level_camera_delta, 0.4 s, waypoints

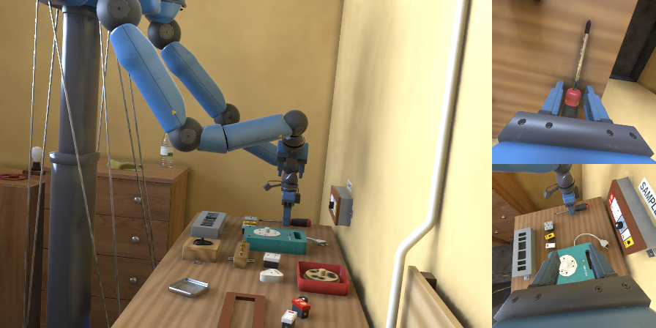R 166 235 1619, 7 75 66, 99 0 -11, 56. L 199 475 1927, 0 100 0, 10 0 100, 40. Base. Camera 489, 1 14 99, 100 -9 0

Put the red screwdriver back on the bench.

R500499500 L499490500500500500504 B500500500
